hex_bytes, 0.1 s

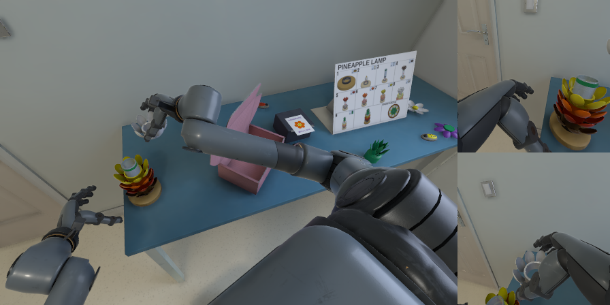R -221 397 434, -66 74 -10, -26 -10 96, 91, tips 21 1 125, 29 110 121, 6 107 124, -18 111 118. L -355 557 269, 36 73 58, 79 10 -61, 96, tips 17 19 119, 30 -112 120, 6 -114 121, -19 -113 118. Base. Head -35 50. Camera 641, 0 77 64, 100 0 0

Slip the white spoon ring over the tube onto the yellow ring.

82F7C68558148057F5357800800800800800800800800800800800800800800800800800800000800800800800800800800800800800800800800800800800800
